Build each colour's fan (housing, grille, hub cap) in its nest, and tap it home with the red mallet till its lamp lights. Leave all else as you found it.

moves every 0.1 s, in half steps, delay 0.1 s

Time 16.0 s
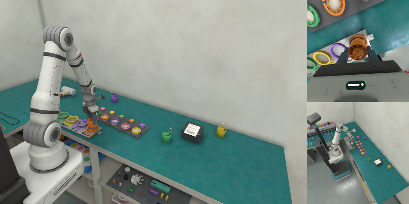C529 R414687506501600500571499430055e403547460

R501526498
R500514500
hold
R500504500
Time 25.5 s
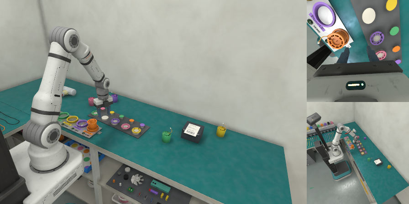C529 R439678516499600500584501554045e414549460

R628518553498572499500
R627524555500572497500
R619532552501568498500
R604538545501562498500
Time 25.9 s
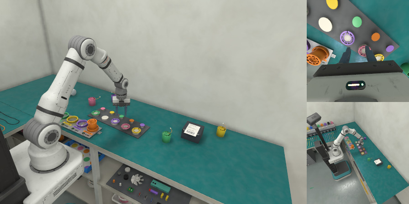C529 R464683527499600500600501506045e428560469

R572540531501546498500
R542536517501528498500
R517520508501512498500
R505508504
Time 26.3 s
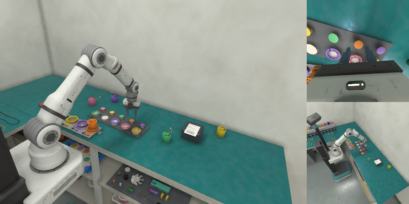C529 R475689531499600500598501483045e435567473

hold
hold
hold
R500512497
R500526497
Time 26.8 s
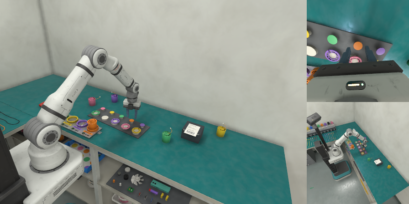C529 R475690531500600500598500482045e435568474

R500532497
R500526500
R500514500
R500506500
